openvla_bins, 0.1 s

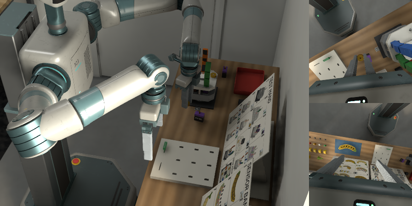R -3 105 1381, 1 73 68, 22 -67 71, 128. L 134 -1 1931, 0 73 69, 54 -58 61, 24. Base. Camera 1435, -1 -73 -68

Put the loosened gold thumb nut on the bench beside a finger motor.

128 128 128 128 128 128 255 132 146 130 127 140 139 0 128 128 128
